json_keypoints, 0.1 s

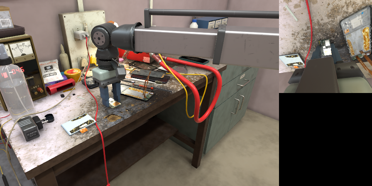R 340 820 14, 0 0 -100, 70 -71 0, 36. Camera -235 701 357, 88 3 -48, 3 -100 -1
{"arm": {"points": [339.9, 820.4, 134.3, 320.2, 840.3, 14.3, 359.5, 800.5, 14.3]}}

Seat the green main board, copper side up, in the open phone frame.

{"arm": {"points": [344.3, 819.5, 157.3, 325.3, 836.0, 37.3, 363.3, 803.1, 37.2]}}
